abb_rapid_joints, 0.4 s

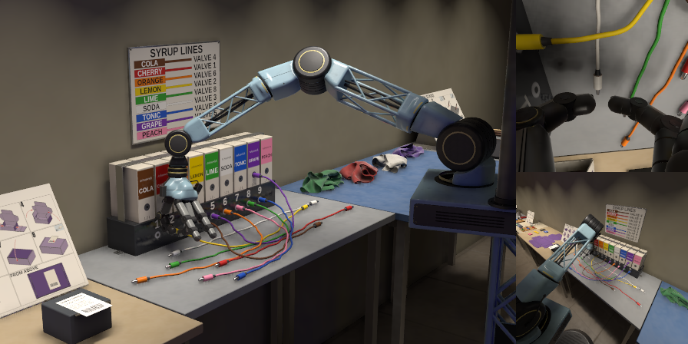R joints 12 65 40 70 -33 56 -131, 875 170 68, -4 16 -99, -93 37 9, 15, tips 0 -20 158, 30 125 157, 0 18 160, -30 123 159. Torso joints 583. Base. Camera -78 2043 781, 34 -91 -24, -94 -35 0
MoveAbsJ [12.4,65.4,40.3,70.4,-32.5,56.2,-131.0], vmax, fine, tool0;
g_MoveTo 15.2;
Set_thumb [0.0,-20.4,157.8];
Set_index [30.3,125.0,156.8];
Set_middle [0.0,18.1,160.0];
Set_ring [-30.3,122.7,158.8];
Set_torso [583.3];
Set_base [0.0,0.0,0.0];

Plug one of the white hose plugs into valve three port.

MoveAbsJ [12.1,65.8,40.5,69.6,-33.2,56.6,-133.0], vmax, fine, tool0;
g_MoveTo 15.4;
Set_thumb [0.0,-20.2,158.3];
Set_index [30.3,124.9,156.9];
Set_middle [0.0,18.0,160.3];
Set_ring [-30.3,125.2,156.4];
Set_base [0.1,0.0,0.0];
